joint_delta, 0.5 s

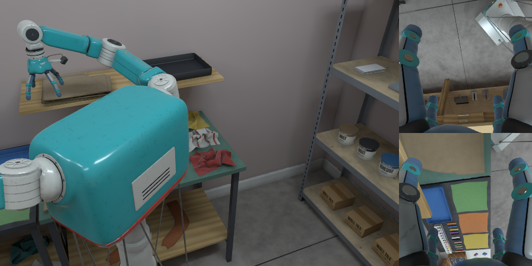R joints 93 36 -51 82 95 -114 -23, 468 -114 1302, 0 0 -100, 0 100 0, 126, tips 0 -73 123, 72 0 123, 0 72 123, -72 0 123. L joints 85 68 -47 113 -69 111 -21, 376 256 1300, 0 0 -100, 0 -100 0, 126, tips 0 73 123, 73 0 123, 0 -73 123, -73 0 123. Torso joints 599. Base. Camera -611 556 1858, 43 -71 -55, -85 -52 0

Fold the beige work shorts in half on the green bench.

R501499500500500499502500 L498503501503501499500500 B510512315
